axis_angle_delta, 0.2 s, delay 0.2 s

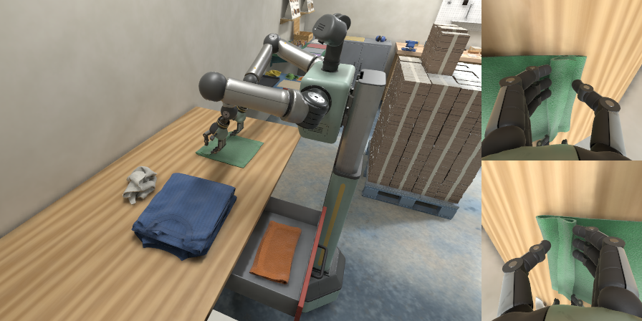R 531 -74 915, 43 -1 -90, -90 0 -43, 35, tips 0 -27 145, 23 26 146, 0 25 147, -23 25 146. L 538 134 914, 43 -1 -90, 90 -1 43, 33, tips 0 26 145, 23 -25 147, 0 -24 147, -23 -24 147. Base. Camera -59 1190 1635, 32 -77 -55, -92 -40 3

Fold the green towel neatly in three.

right position: 0.5 0.0 -0.1; rotation: 0.03 1.00 0.00 13.2; gripper: 4.9; thumb: 0.0 -0.9 0.0; index: 0.0 0.8 0.0; middle: 0.0 0.9 0.0; ring: 0.0 0.9 0.0
left position: 0.9 0.0 0.0; rotation: 0.04 1.00 0.00 13.2; gripper: 4.6; thumb: 0.0 0.9 0.0; index: 0.0 -0.8 0.0; middle: 0.0 -0.8 0.0; ring: 0.0 -0.8 0.0
